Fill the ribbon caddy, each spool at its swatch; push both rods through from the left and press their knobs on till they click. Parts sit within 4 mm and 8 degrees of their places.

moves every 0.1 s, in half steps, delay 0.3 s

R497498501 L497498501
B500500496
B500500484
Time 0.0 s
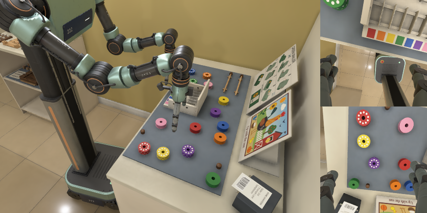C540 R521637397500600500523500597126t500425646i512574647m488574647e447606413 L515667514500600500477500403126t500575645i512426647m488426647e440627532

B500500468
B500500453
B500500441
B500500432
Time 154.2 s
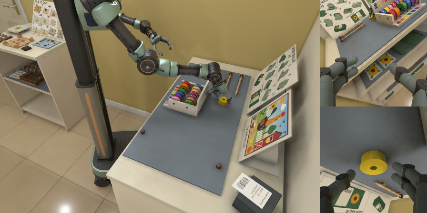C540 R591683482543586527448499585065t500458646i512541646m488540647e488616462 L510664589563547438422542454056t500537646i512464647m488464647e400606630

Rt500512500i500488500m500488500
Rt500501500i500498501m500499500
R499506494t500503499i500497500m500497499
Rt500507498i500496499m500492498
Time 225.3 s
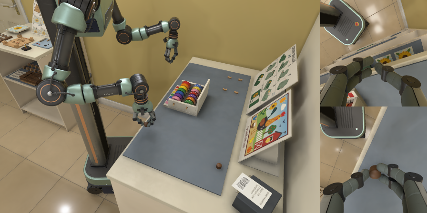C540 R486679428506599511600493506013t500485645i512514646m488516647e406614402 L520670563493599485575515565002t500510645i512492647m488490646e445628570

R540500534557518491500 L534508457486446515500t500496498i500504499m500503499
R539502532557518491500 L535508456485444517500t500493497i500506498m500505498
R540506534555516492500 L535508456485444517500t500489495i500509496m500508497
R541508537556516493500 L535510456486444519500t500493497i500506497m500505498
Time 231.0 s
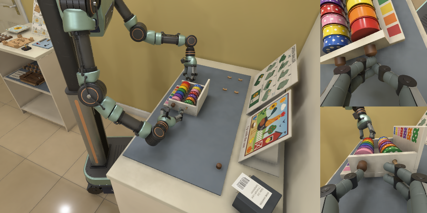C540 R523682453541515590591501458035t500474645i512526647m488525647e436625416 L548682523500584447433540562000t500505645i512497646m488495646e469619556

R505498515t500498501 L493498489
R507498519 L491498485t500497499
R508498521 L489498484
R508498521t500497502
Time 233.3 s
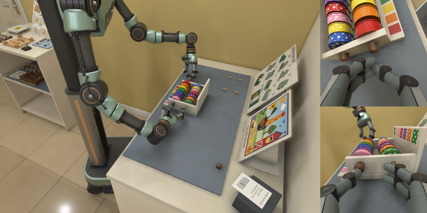C540 R523680454541517590591500459040t500469647i512526647m488525647e434625414 L550676527503585448431539560000t500506644i512496646m488496646e468619558

R543424461453488504500 L522450533511480493500
R541432464457490504500 L517462525508486495500
R530450474470494503500 L506480513504494498500
R518464483478496501500
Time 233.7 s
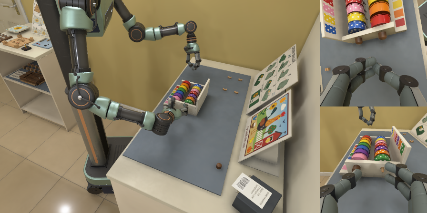C540 R527668446535539586594493466041t500470646i512528647m488528647e432620404 L554663533514589457424538553000t500506644i512496646m488496646e467620559

R505482492
Lt500498499
R497498501500500500500
hold
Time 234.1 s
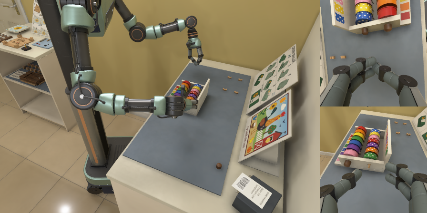C540 R534657439529560575596487474042t500470646i512529647m488529647e437615397 L557658537519590461422538550000t500506645i512497646m488496646e467620558

hold
hold
R498498503 L498498503
L500498504t500497500i500502500
hold
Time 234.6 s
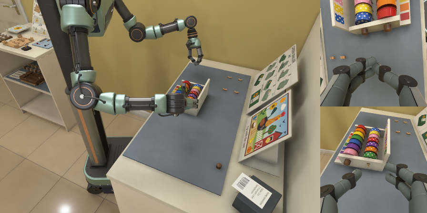C540 R534657439529560575596487474042t500470646i512529647m488529647e438615397 L557659537519590461422538550000t500505645i512497646m488496646e467620558

R496498502
Lt500498499
Lt500499499i500501499
hold
R499500502 L496502502t500498499
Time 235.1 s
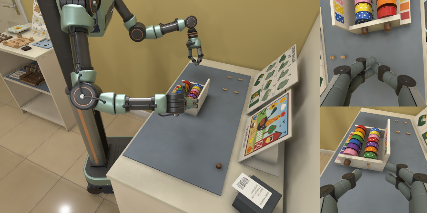C540 R534657439529560575596487474042t500470646i512529647m488529647e438615397 L557658537519590461422538550000t500505645i512496647m488495646e468620559

R499512502e505516503 L496514502t500497499i500502499e503514499
R498528503e503534502 L497530501e503530499
R496544502e502546504 L497544501e503542499
R497550501e503546507 L499548502t500498499e502542501
R497550501e505548508 L499550502e502542501
R499542502e505546503 L497542501e503542499
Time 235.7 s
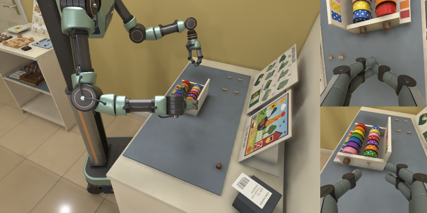C540 R534662439529560575596487474042t500470646i512529647m488529647e438620397 L557663537519590461422538550000t500505645i512496646m488495646e467625559

R499536502e504544500 L497538501e503542499
R496540502e503546502 L496540502e503542499
R496540502e503544502 L496542502e503542502
R497536501e503542502 L499536502e504540500
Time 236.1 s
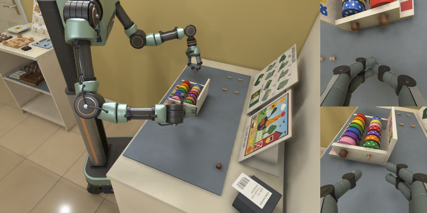C540 R534672439529560575596487474042t500470646i512529647m488529647e438629398 L557673537519590461422538550000t500505645i512496646m488495646e467634559

R499526502e503538495 L499526502e506538499
hold
L497500501
hold
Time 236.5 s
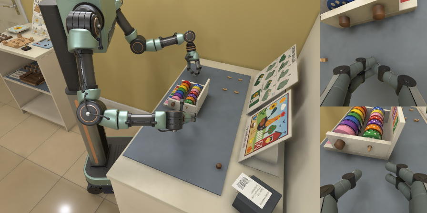C540 R534680439529560575596487474042t500470646i512529647m488529647e438638397 L557682537519590461422538550000t500505645i512496646m488495646e468643559

hold
hold
hold
hold
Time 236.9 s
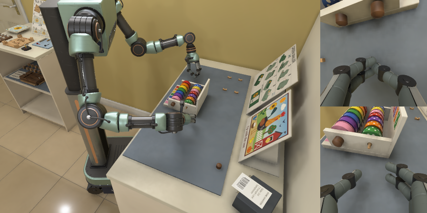C540 R534681439529560575596487474042t500470646i512529647m488529647e438639397 L557682537519590461422538550000t500505645i512496646m488495646e468643559

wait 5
R505482489491494499500
R512464472482488498500
R527460449472484499500
R538468427465478499500
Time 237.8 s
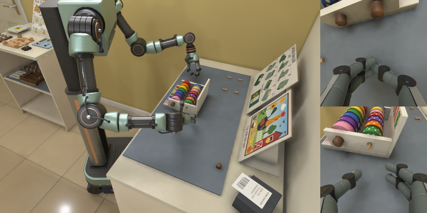C540 R534681439528560574596487474042t500470646i512529647m488529647e438638396 L557682537519590461422538550000t500505645i512496646m488495646e468643559

R546474411456474499500
R549480406452472498500
R552484405447470498500
R551486407447468498500
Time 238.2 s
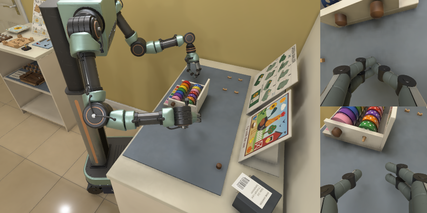C540 R540674427520575563598482491042t500470646i512529647m488529647e451633394 L557682537519590461422538550000t500505645i512496646m488495646e468643559

R548490407447470498500
R549494406446470497500
R548498407447470498500
R548500407449470499500
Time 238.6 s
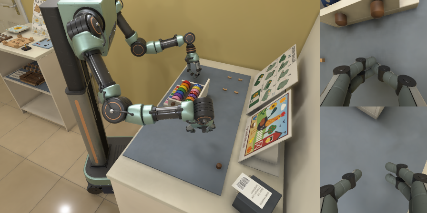C540 R549672408511591540597482515042t500470646i512529647m488529647e465630398 L557682537519590461422538550000t500505645i512496646m488495646e467644559

R543508416456474499500
R537516429462478497500
R523524455473484498500
R512524477480490497500
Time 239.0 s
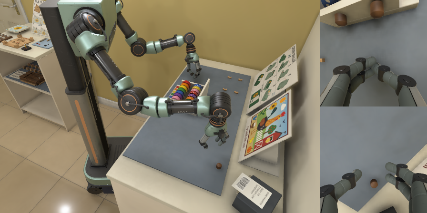C540 R561672385506600504590493542042t500470646i512529647m488529647e482622405 L557682537519590461422538550000t500505645i512496646m488495646e467644559

R503516492
R498506499496498500500
hold
hold
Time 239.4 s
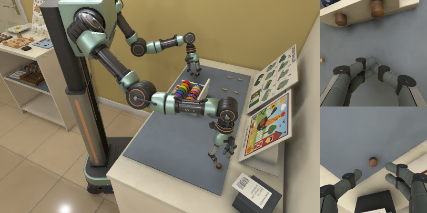C540 R565677376507599487586500551042t500470646i512529647m488529647e485621408 L557682537519590461422538550000t500505645i512496646m488495646e467644559

hold
hold
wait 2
R496514502
R496532502t500501500i500499500m500499500
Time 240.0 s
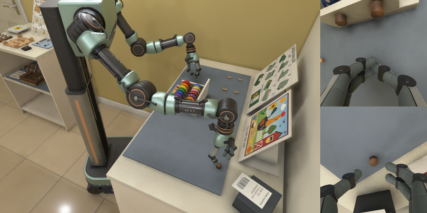C540 R565677376507599487586501552042t500470646i512529647m488529647e485621408 L557682537519590461422538550000t500505645i512496646m488495646e467644559

R495540504
R496532502499500497500
R496526502t500505499i500496499m500496499
R494520501t500504500i500496500m500496500
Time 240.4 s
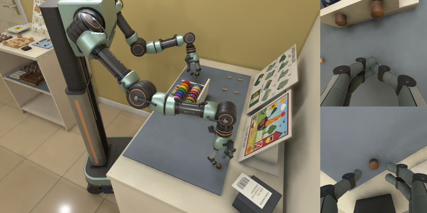C540 R565683376507599487586501552041t500470646i512529647m488529647e485621409 L557682537519590461422538550000t500505645i512496646m488495646e467644559

R496510502t500505500i500495500m500495500
Rt500504500i500496500m500496500
Rt500505500i500495500m500495500
Rt500505500i500495500m500495500
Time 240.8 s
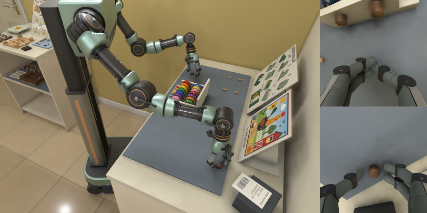C540 R565688376508599487586500552033t500474645i512525647m488525647e485622410 L557682537519590461422538550000t500505645i512496646m488495646e467644559

Rt500505500i500495500m500495500
Rt500505500i500495500m500495500
Rt500505500i500495500m500495500
Rt500505500i500495500m500495500
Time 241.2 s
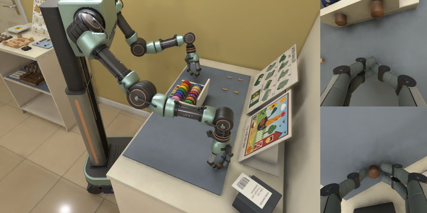C540 R565688376508599487586500552022t500480645i512519647m488519647e485622410 L557682537519590461422538550000t500505645i512496646m488495646e467644559

Rt500502500i500495500m500495500
Ri500499500m500499500
Rt500505498i500497499m500496499
Rt500510496i500495497m500494497
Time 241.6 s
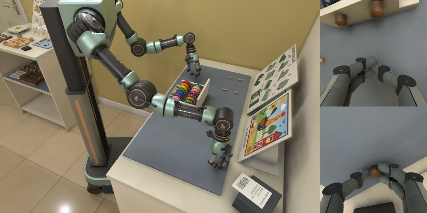C540 R565688376508599487586500552015t500484646i512515647m488516647e485622410 L557682537519590461422538550000t500505645i512496646m488495646e467644559

Rt500512495i500492497m500491496
R496494502i500493497 L499496502
R496478502503502499500i500493498m500491497 L503480495497506501500
R494460506507504500500 L509464482493510503500
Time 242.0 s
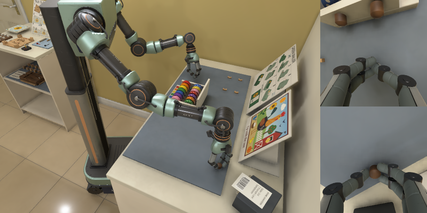C540 R565688376508599487586500552013t500485645i512514646m488515647e485622410 L557682537519590461422538550000t500505645i512496646m488495646e467644559

R487452520516508501500 L519468458490518505500
R476460539527514502500 L529486438488522509500
R466470559540518504500 L533504428485524509500
R461482570547522503500 L527514434486522508500
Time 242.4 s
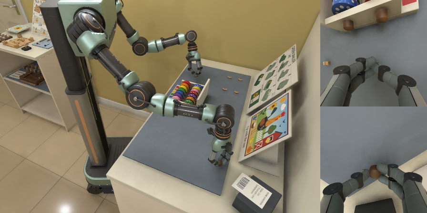C540 R565683377508599490586498550012t500485645i512514646m488515647e484622409 L559678534516589458424538552000t500505645i512496646m488495646e470642559

R458490575550524503500 L513520452491516504500
R456494579553524502500 L503520469494510501500
R455496576554524503500 L496514488497504501500
R457498572554524503500
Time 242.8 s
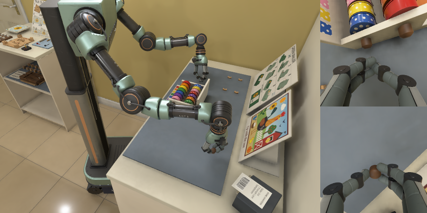C540 R558678390507598517593487536012t500485645i512514646m488515647e479624404 L565680520502585448431539561000t500505645i512496646m488495646e482632555

R460502572553524505500 L498498503498500499500
R462504573554524503500
R460504572554524503500
R459504573554524503500
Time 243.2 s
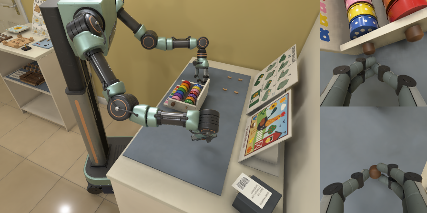C540 R550678406511586550597480513012t500485645i512514646m488515647e468628398 L565682517500585447432539562000t500505645i512496646m488495646e485629554

R458506575552524504500
R458506580552526504500
R458508582553526502500
R459508581551524501500
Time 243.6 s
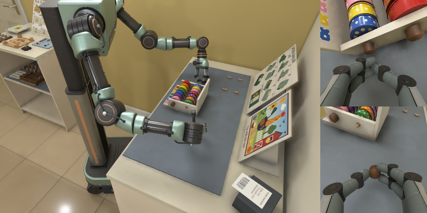C540 R542679423521559578598483486012t500485645i512514646m488515647e452634395 L565682517500584446432540562000t500505645i512496646m488495646e485629554

R462510580547520503500
R470508571538516503500
R482508555529512502500
R490508539519510500500
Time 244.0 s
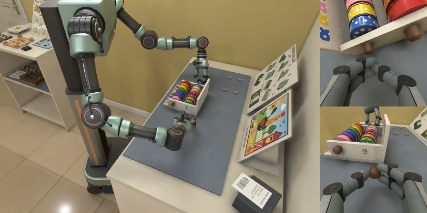C540 R534680440535529589594494465012t500485645i512514646m488515647e438640400 L565682517500584446432540562000t500505645i512496646m488495646e485629554

R496504521510504499500
hold
R499498502500500500500
hold
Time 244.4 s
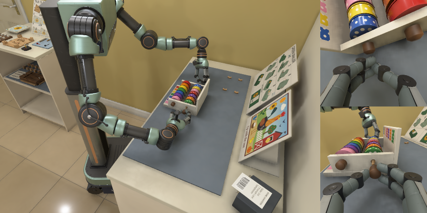C540 R532682448541516590591500458012t500485645i512514646m488515647e434645406 L565682517500584446432540562000t500505645i512496646m488495646e485629554

L497498501
hold
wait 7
R499496506 L495496497
R499494513 L492494490
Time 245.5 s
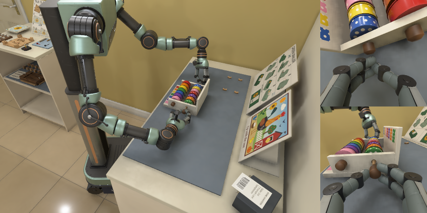C540 R532682448541516590591500458012t500485645i512514646m488515647e434645406 L565682517500584446432540562000t500505645i512496646m488495646e485629554

R501494517 L492496490
R504496517 L493498493
R505496515 L493498493
R503498514 L491498492
R502498513
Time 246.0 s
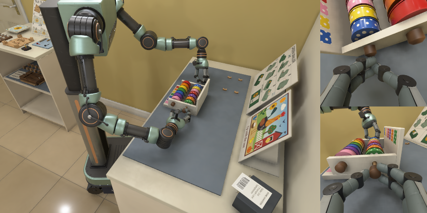C540 R533681450541516590591500458012t500485645i512514646m488515647e434645407 L564682516501584447432540562000t500505645i512497646m488495646e484630553

R502498513 L492498490
R501496510 Li500501500
R502498508
R501498506
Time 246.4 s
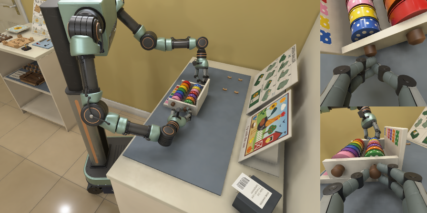C540 R534681453541516590591500458012t500485645i512514646m488515647e435646409 L564682516501585447432540562000t500505645i512497646m488495646e484630553

hold
hold
R499496506
Lt500498499
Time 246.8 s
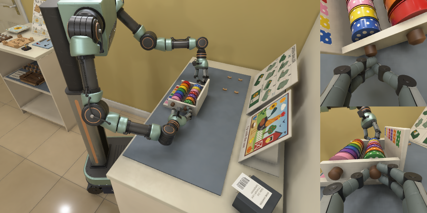C540 R535682454541516590591500458012t500485645i512513646m488515647e435647410 L564682515501585447432540562000t500505645i512498645m488495646e484630552

Li500499500
hold
Rt500505499i500496499m500495499
Rt500501500i500499500m500499500 Lm500502499
Rt500498500i500502500m500502500
Rt500498500i500503500m500503500
Rt500497500i500505500m500504500
Rt500492500i500510501m500508500 L493498496
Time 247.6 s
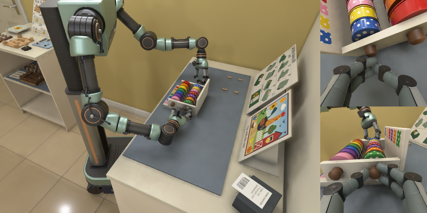C540 R535681454541516590591500458013t500484646i512514646m488516647e435647410 L564682515501585447432540562000t500505645i512498645m488496646e484630552

Rt500491500i500514501
Ri500514501
Ri500513501
Ri500510501
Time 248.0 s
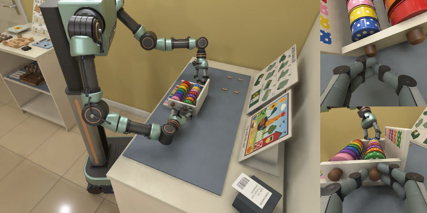C540 R535681455541516590591500458024t500479646i512517646m488522647e435647410 L564682515501585447432540562000t500505645i512497645m488496646e484630552

R498498496
R495498490
R492498479i500500501
R492498464i500495500
